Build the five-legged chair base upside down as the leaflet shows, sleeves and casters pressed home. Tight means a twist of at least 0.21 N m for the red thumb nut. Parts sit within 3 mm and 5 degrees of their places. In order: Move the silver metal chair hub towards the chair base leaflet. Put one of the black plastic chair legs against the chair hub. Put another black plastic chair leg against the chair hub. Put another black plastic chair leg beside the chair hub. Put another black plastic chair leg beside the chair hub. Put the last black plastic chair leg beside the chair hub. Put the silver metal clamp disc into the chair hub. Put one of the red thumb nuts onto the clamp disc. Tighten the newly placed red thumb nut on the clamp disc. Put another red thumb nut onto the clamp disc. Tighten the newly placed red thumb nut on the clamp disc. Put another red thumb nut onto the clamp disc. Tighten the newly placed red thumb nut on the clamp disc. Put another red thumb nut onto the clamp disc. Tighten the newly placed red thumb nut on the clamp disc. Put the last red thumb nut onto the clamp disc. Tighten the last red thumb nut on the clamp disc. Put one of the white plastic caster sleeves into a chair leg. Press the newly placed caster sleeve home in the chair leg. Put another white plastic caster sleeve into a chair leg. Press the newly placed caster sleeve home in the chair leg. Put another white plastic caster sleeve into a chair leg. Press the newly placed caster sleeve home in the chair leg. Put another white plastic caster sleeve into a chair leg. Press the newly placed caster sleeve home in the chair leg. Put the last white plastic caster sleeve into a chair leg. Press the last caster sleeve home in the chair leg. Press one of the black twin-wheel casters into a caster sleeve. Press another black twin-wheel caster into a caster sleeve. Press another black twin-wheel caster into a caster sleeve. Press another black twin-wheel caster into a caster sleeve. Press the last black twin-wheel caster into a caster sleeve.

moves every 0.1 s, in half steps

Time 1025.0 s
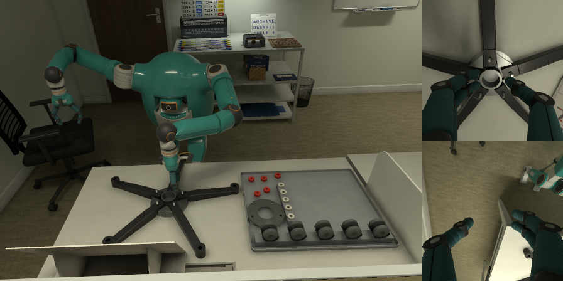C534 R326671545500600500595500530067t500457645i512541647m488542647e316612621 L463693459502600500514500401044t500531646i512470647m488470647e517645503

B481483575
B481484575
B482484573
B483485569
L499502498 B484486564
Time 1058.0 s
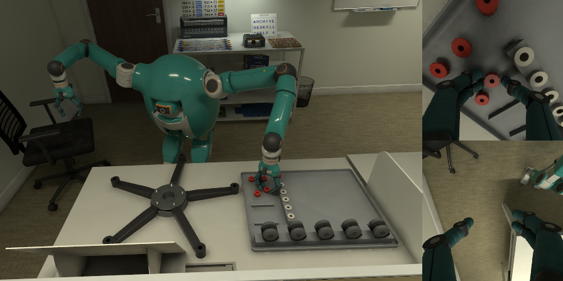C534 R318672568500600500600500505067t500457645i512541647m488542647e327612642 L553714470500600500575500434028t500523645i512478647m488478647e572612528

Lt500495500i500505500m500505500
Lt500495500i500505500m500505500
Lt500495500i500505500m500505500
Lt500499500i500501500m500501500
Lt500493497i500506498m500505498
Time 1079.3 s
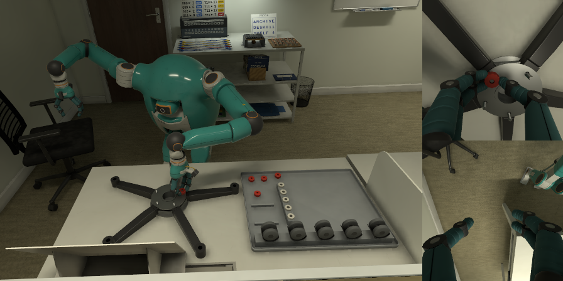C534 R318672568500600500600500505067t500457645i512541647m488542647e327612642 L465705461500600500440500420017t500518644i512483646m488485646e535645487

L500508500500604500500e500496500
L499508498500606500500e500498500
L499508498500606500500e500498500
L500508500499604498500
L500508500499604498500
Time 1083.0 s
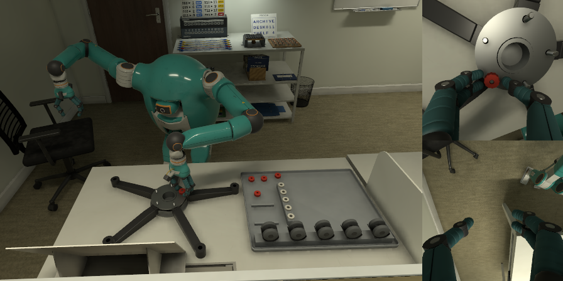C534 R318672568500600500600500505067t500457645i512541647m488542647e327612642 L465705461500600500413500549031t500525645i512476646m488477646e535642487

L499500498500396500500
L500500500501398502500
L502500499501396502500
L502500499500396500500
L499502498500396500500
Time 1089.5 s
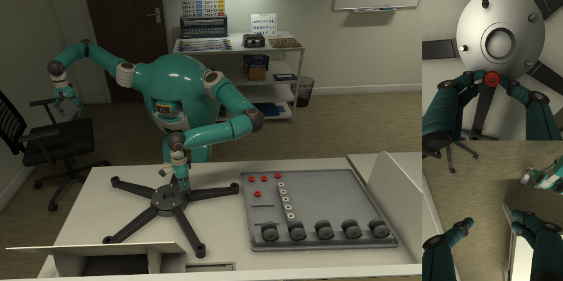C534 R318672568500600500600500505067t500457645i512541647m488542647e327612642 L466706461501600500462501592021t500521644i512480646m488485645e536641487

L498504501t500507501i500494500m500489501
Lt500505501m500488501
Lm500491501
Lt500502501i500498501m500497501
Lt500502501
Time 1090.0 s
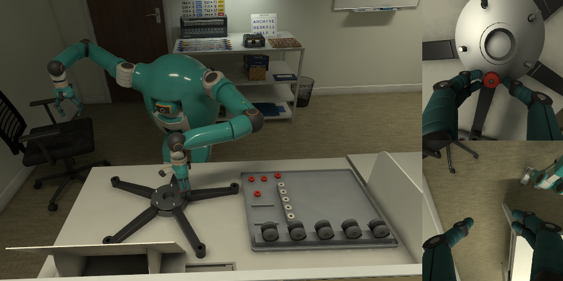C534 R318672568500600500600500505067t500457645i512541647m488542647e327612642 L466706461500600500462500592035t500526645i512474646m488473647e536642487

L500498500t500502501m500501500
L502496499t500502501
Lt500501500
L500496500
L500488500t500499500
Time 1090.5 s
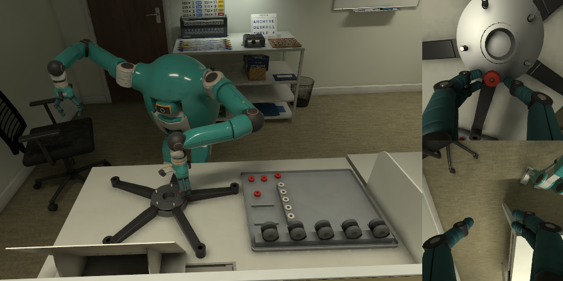C534 R318672568500600500600500505067t500457645i512541647m488542647e327612642 L466705461501600500462500592037t500528646i512473647m488474647e536641487

L500476500
L500468500
L500466500
L500476500
hold
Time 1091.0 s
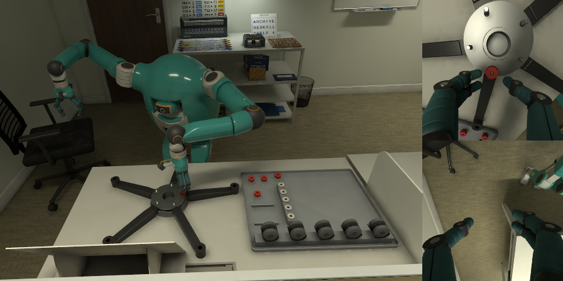C534 R318672568500600500600500505067t500457645i512541647m488542647e327612642 L466698461500600500462500592036t500527646i512473647m488474647e536638487

hold
hold
hold
L508500502500490500500
L516498505500480500500
L524496507501472502500
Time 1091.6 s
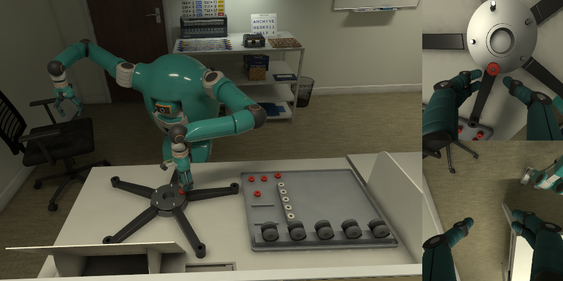C534 R318672568500600500600500505067t500457645i512541647m488542647e327612642 L469698462500600500453500588036t500527646i512473647m488474647e538638488

L527496508501466502500
L530494509500462500500
L528494510500462500500
L530496509500464500500
L530496509500464500500
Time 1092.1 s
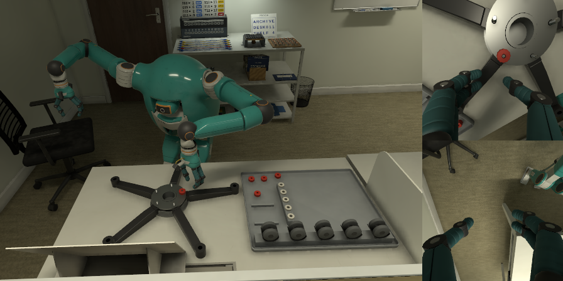C534 R318672568500600500600500505067t500457645i512541647m488542647e327612642 L477696464500600500425500566036t500527646i512473647m488474647e545635492

L530494509500462500500
L531494511500462500500
L531496511502462499500e523484517
L530496509502462499500e527480520
L530494509500464500500
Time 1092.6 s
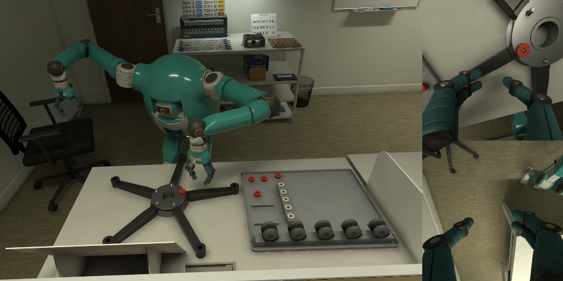C534 R318672568500600500600500505067t500457645i512541647m488542647e327612642 L485695467500600500406500535036t500527646i512473647m488474647e552631497

L530494509500464500500
L530496509500464500500
L532496508500462500500
L530494509501462502500
L530494509501462502500
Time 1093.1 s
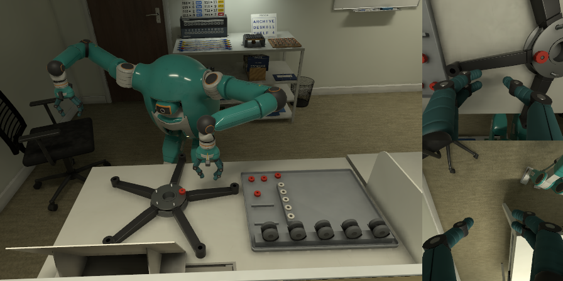C534 R318672568500600500600500505067t500457645i512541647m488542647e327612642 L493693470500600500400500500036t500527646i512473647m488474647e559627503

L530496509500464500500
L530496509500464500500
L531496511500462500500
L531496511502462499500
L530494509502464499500
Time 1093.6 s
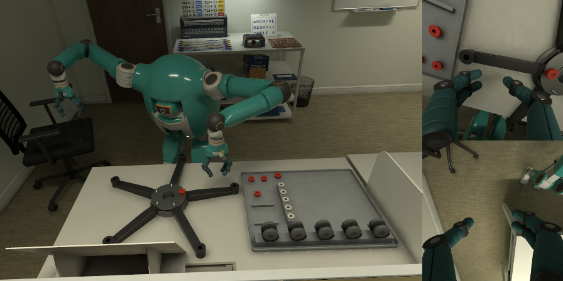C534 R318672568500600500600500505067t500457645i512541647m488542647e327612642 L502692472500600501407500465036t500527646i512473647m488474647e564623510

L530496509500464500500
L530498509500464500500
L532498508500462500500
L532496508500462500500
L531498511500464500500
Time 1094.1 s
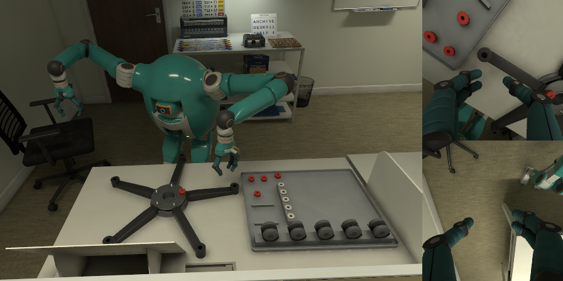C534 R318672568500600500600500505067t500457645i512541647m488542647e327612642 L510691475500600500425500434036t500527646i512473647m488474647e568618518

L528500510500464500500
L530500509500462500500
L532500508500462500500
L532500508500464500500
L530502509501464502500
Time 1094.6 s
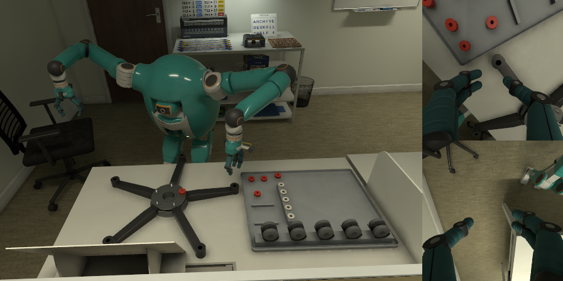C534 R318672568500600500600500505067t500457645i512541647m488542647e327612642 L519691477500600500453500412036t500527646i512473647m488474647e571613525

L531502511501464502500
L530502509500462500500
L530502509500462500500
L530504509500464500500
L531504511502464499500
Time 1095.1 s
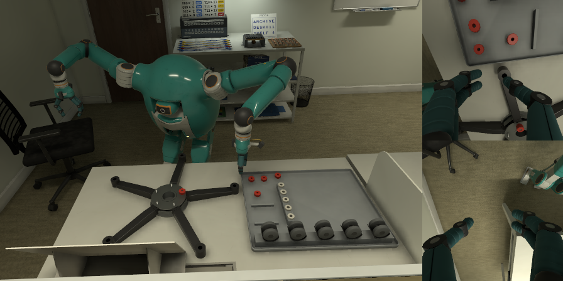C534 R318672568500600500600500505067t500457645i512541647m488542647e327612642 L527692480500600500487500401036t500527646i512473647m488474647e572608533

L531504511502462499500
L530506509500462500500e505490522
L530506509500464500500
L530506509500464500500
L530506509500462500500
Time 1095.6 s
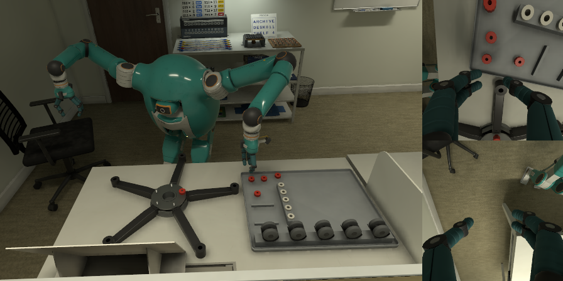C534 R318672568500600500600500505067t500457645i512541647m488542647e327612642 L536693482500600501523501403036t500527646i512473647m488474647e573604538

L532506508500462500500
L532506508500464500500
L530506509500464500500
L530508509500462500500
L531508511500462500500
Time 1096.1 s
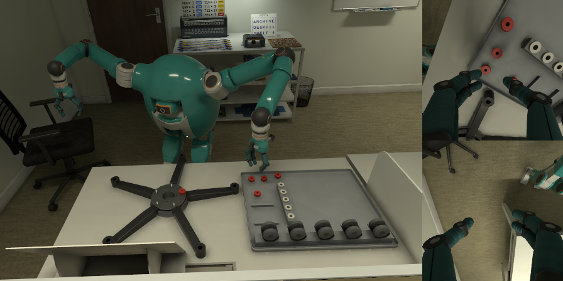C534 R318672568500600500600500505067t500457645i512541647m488542647e327612642 L544695485500600500556500417036t500527646i512473647m488474647e573601543

L531506511500464500500
L530506509500464500500
L530506509500462500500e500496513
L530508509500462500500e502500512
L532506508500464500500
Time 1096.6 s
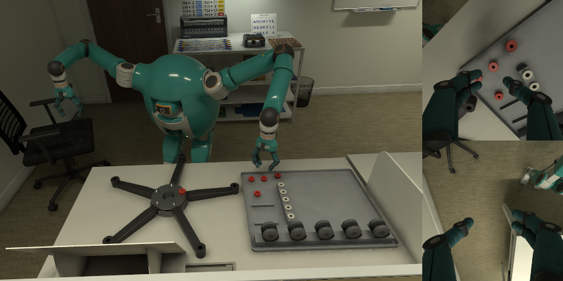C534 R318672568500600500600500505067t500457645i512541647m488542647e327612642 L552697487500600500581500442036t500527646i512473647m488474647e572598547

L530506509500464500500
L530508509500462500500
L530506509500462500500
L531506511500464500500
L531508511500464500500
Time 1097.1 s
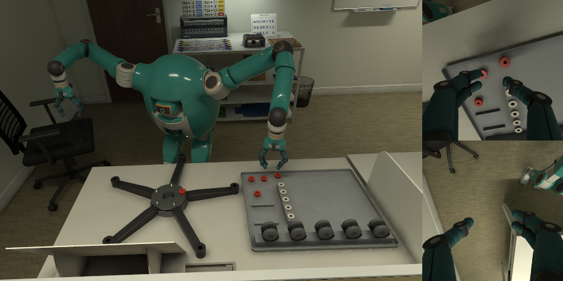C534 R318672568500600500600500505067t500457645i512541647m488542647e327612642 L561699490500600500597500474036t500527646i512473647m488474647e571596549

L530508509500462500500
L529506507500466500500
L516502505500480500500
L505500502
hold
L500500500500500500500
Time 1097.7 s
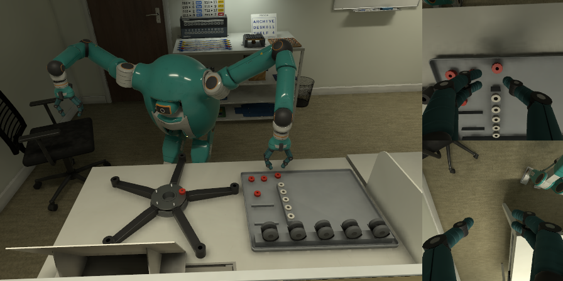C534 R318672568500600500600500505067t500457645i512541647m488542647e327612642 L566700491500600500600500494036t500527646i512473647m488474647e571595550

L503502501500498500500
L511506503500488500500
L516512505500480500500
L512520505500484500500
L505522502
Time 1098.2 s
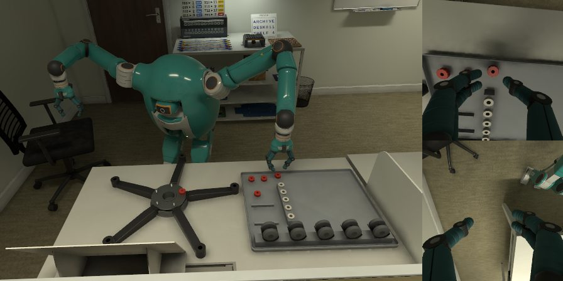C534 R318672568500600500600500505067t500457645i512541647m488542647e327612642 L568703492500600500600500505036t500527646i512473647m488474647e571595549

L500514500500498500500
hold
L500500500
hold
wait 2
L502516499
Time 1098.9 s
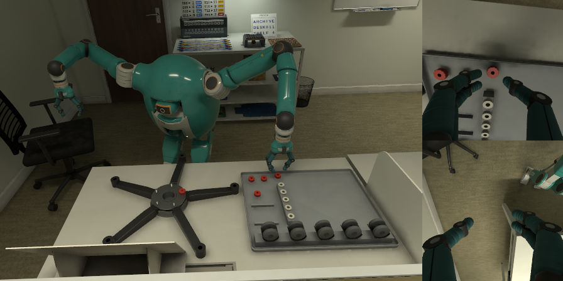C534 R318672568500600500600500505067t500457645i512541647m488542647e327612642 L568705492500600500600500506036t500527646i512473647m488474647e571596548

L502534499e508520485
L502538499
L501532497
L500524500
L498516501
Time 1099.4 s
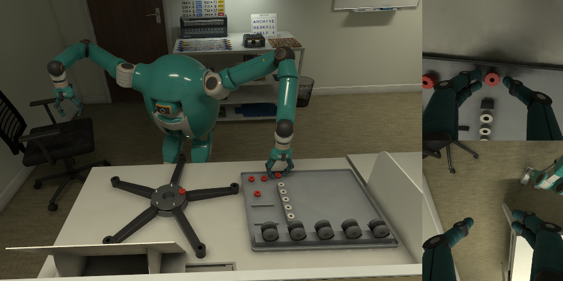C534 R318672568500600500600500505067t500457645i512541647m488542647e327612642 L569713492500600500600500506036t500527646i512473647m488474647e572600543

L500508500
hold
L500500500
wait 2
Lt500494500i500506500m500505500
hold
Lt500494500i500506500m500505500
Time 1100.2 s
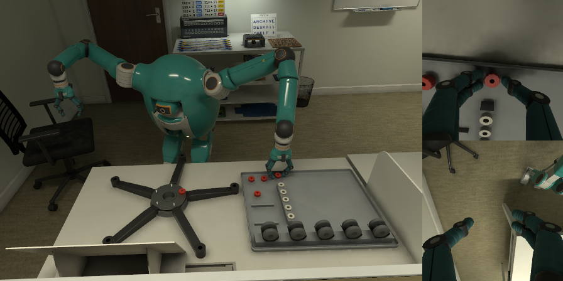C534 R318672568500600500600500505067t500457645i512541647m488542647e327612642 L569714492500600500600500506029t500523646i512477647m488477647e572600543

Lt500494500i500506500m500505500
Lt500494500i500506500m500505500
Lt500499500i500503500m500505500
Lt500498499m500501500
Lt500491496i500507497m500505498
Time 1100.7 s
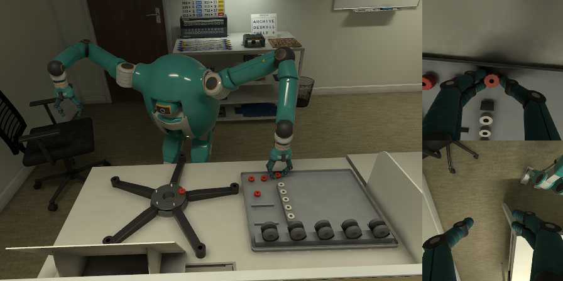C534 R318672568500600500600500505067t500457645i512541647m488542647e327612642 L569714492500600500600500506022t500520646i512481648m488481647e572600543

Lt500483493i500513495m500510496
Lt500479491i500516494m500514495
Li500516494m500514495
hold
hold
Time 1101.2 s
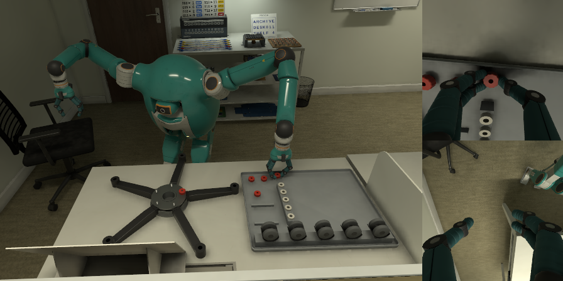C534 R318672568500600500600500505067t500457645i512541647m488542647e327612642 L569714492500600500600500506018t500517645i512482647m488482646e572600543

L500476500
L496452500
L470448496500504500500
L441458491500508500500
L419474485502510499500e501504493
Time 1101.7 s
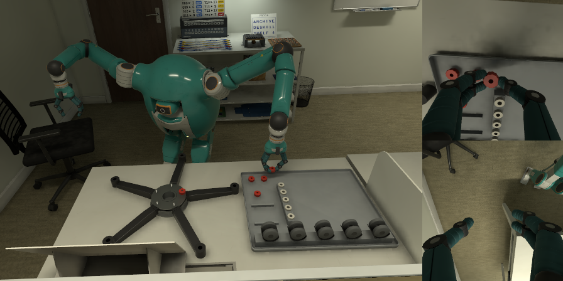C534 R318672568500600500600500505067t500457645i512541647m488542647e327612642 L560703490500600500600500502018t500517645i512482647m488482646e571596547

L406488483502510499500e506516478
L399492482500512500500
L399492482499512503500
L400492484501512502500
L399492482500512500500
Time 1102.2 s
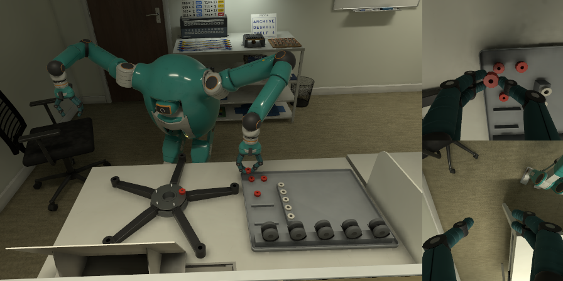C534 R318672568500600500600500505067t500457645i512541647m488542647e327612642 L532701486500600500600500490018t500517645i512482647m488482646e572603537

L401492481500512500500
L399492482501512502500
L399492482499512503500
L402492483498512501500
L402492483500512500500
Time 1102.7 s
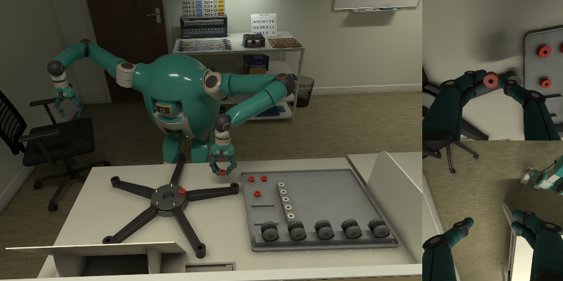C534 R318672568500600500600500505067t500457645i512541647m488542647e327612642 L505698481500600500598500479018t500517645i512482647m488482646e569620518

L399492482500512500500e450566416
L399492482500512500500e440554419
L402492483500512500500e432548425
L400492484501514502500e423544430
L399492482499514503500e418538437
